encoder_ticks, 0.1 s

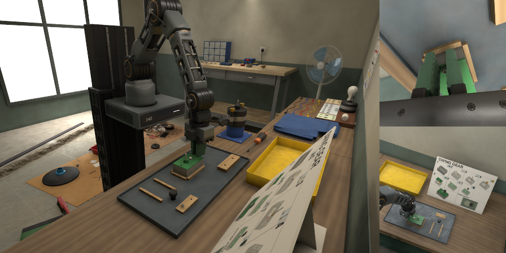R joints 10 40 108 0 31 -94, 492 -75 60, 1 0 -100, 100 -9 1, 13. Torso joints 535. Base. Camera 932 -618 432, -62 69 -37, 74 67 2
2159,2506,3278,2045,2403,977,13,535,0,0,2048

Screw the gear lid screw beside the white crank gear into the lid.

2163,2498,3293,2049,2398,644,13,535,0,0,2048
